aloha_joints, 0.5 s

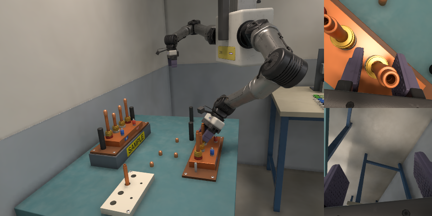R joints 5 102 -12 138 -87 76 -135, 308 -399 323, 0 0 -100, 0 -100 0, 94. L joints 57 68 -116 129 -8 -63 -74, 352 316 77, 65 3 -76, 5 -100 1, 40. Torso joints 499. Base. Camera 675 1198 519, -16 -94 -30, -98 19 -8
[1.001, 1.184, -2.030, 2.256, -0.140, -1.092, -1.287, 0.43, 0.087, 1.786, -0.218, 2.402, -1.519, 1.328, -2.349, 1.00, 0.499, 0.000, 0.000, 0.000]

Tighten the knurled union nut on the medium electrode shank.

[0.832, 0.889, -1.656, 2.119, 0.438, -1.894, -0.555, 0.43, 0.085, 1.784, -0.217, 2.402, -1.520, 1.328, -2.348, 1.00, 0.500, 0.000, 0.000, 0.000]
